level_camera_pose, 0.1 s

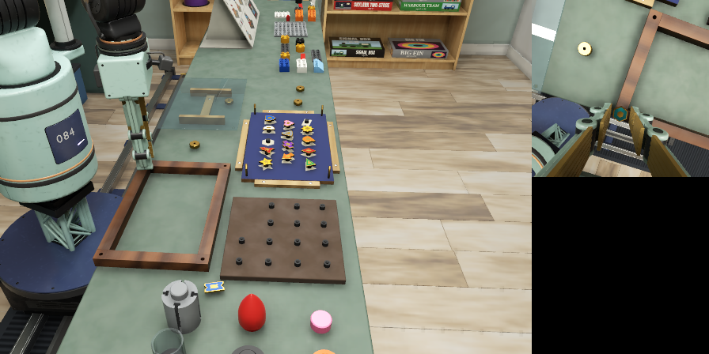R -267 545 820, 0 100 0, 13 0 -99, 35. Base. Camera 589, 0 60 80, 100 0 0
R433636455500600500513500401035 B500500500

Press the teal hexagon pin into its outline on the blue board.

R433636455501600501513501401000
